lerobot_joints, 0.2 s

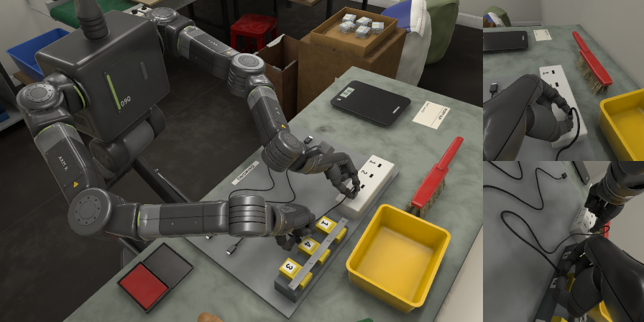R joints 73 26 -61 58 92 -64 -69, 644 -127 54, 32 1 -95, 9 100 4, 2, tips 19 34 107, 18 57 108, 6 45 63, -10 43 57, -22 41 51. L joints 81 -5 -82 43 25 -90 145, 703 50 80, 63 -7 -78, -12 -99 0, 2, tips 14 -35 125, 19 -59 126, 7 -44 64, -10 -43 57, -22 -41 52. Torso joints 312. Base. Camera 830 -561 790, -42 57 -71, 85 52 -8
{"right_j1.pos": 73.4, "right_j2.pos": 25.8, "right_j3.pos": -61.0, "right_j4.pos": 57.9, "right_j5.pos": 92.0, "right_j6.pos": -64.4, "right_j7.pos": -69.2, "right_grip.pos": 2, "right_thumb_x.pos": 19.0, "right_thumb_y.pos": 33.9, "right_thumb_z.pos": 106.7, "right_index_x.pos": 18.4, "right_index_y.pos": 57.4, "right_index_z.pos": 108.0, "right_middle_x.pos": 6.3, "right_middle_y.pos": 44.6, "right_middle_z.pos": 63.2, "right_ring_x.pos": -9.8, "right_ring_y.pos": 42.9, "right_ring_z.pos": 56.8, "right_little_x.pos": -21.9, "right_little_y.pos": 41.4, "right_little_z.pos": 51.0, "left_j1.pos": 81.3, "left_j2.pos": -5.3, "left_j3.pos": -82.2, "left_j4.pos": 42.8, "left_j5.pos": 25.0, "left_j6.pos": -89.6, "left_j7.pos": 145.4, "left_grip.pos": 2, "left_thumb_x.pos": 13.5, "left_thumb_y.pos": -34.5, "left_thumb_z.pos": 124.6, "left_index_x.pos": 18.9, "left_index_y.pos": -59.1, "left_index_z.pos": 126.2, "left_middle_x.pos": 6.8, "left_middle_y.pos": -44.3, "left_middle_z.pos": 64.2, "left_ring_x.pos": -9.9, "left_ring_y.pos": -42.6, "left_ring_z.pos": 57.2, "left_little_x.pos": -21.6, "left_little_y.pos": -41.4, "left_little_z.pos": 51.8, "t1.pos": 311.8, "forward.pos": 0.0, "left.pos": 0.0, "turn_left.pos": 0.0}

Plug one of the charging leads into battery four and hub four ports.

{"right_j1.pos": 73.9, "right_j2.pos": 24.6, "right_j3.pos": -60.7, "right_j4.pos": 54.8, "right_j5.pos": 92.7, "right_j6.pos": -65.2, "right_j7.pos": -71.7, "right_grip.pos": 0, "right_thumb_x.pos": 20.9, "right_thumb_y.pos": 55.7, "right_thumb_z.pos": 93.5, "right_index_x.pos": 23.0, "right_index_y.pos": 37.8, "right_index_z.pos": 94.4, "right_middle_x.pos": 6.3, "right_middle_y.pos": 44.7, "right_middle_z.pos": 63.2, "right_ring_x.pos": -9.8, "right_ring_y.pos": 42.9, "right_ring_z.pos": 55.6, "right_little_x.pos": -21.7, "right_little_y.pos": 41.9, "right_little_z.pos": 51.3, "left_j1.pos": 80.8, "left_j2.pos": -4.3, "left_j3.pos": -80.9, "left_j4.pos": 43.3, "left_j5.pos": 25.8, "left_j6.pos": -88.4, "left_j7.pos": 145.7, "left_grip.pos": 0, "left_thumb_x.pos": 16.5, "left_thumb_y.pos": -55.4, "left_thumb_z.pos": 117.1, "left_index_x.pos": 19.4, "left_index_y.pos": -38.9, "left_index_z.pos": 117.6, "left_middle_x.pos": 6.8, "left_middle_y.pos": -45.3, "left_middle_z.pos": 62.7, "left_ring_x.pos": -9.9, "left_ring_y.pos": -43.1, "left_ring_z.pos": 56.6, "left_little_x.pos": -20.9, "left_little_y.pos": -41.4, "left_little_z.pos": 51.2, "t1.pos": 311.7, "forward.pos": 0.0, "left.pos": 0.0, "turn_left.pos": 0.0}
